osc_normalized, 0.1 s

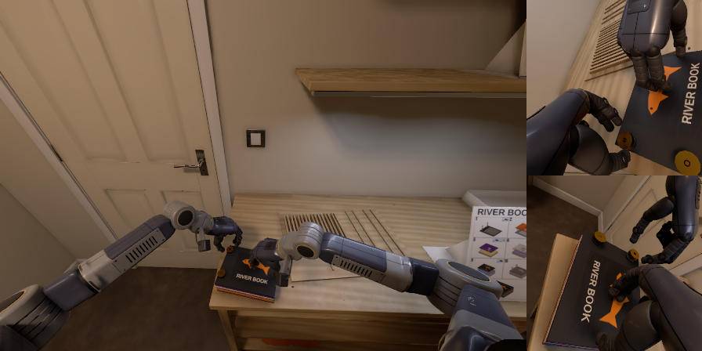R 442 -50 66, 0 0 -100, 55 83 0, 51, tips 15 14 124, 23 79 125, 7 80 125, -10 40 66, -22 39 59. L 526 66 91, 0 0 -100, -45 89 0, 33, tips 15 -23 125, 24 -71 126, 6 -71 126, -10 -40 66, -21 -39 60. Base. Camera 120 -9 664, 82 -9 -57, -11 -99 0

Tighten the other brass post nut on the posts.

[0.000, 0.000, 0.000, 0.000, 0.000, 0.000, 0.00, 0.000, 0.000, 0.000, 0.000, 0.000, 0.000, -0.005, 0.006, 0.004, 0.000, 0.000, 0.000, 0.000, 0.000, 0.000, -0.001, 0.000, -0.032, 0.000, 0.000, 0.000, 0.35, 0.000, 0.000, 0.000, 0.000, 0.000, 0.000, 0.000, 0.000, 0.000, 0.000, 0.000, 0.000, 0.000, 0.000, 0.000, 0.000, 0.000, 0.000]
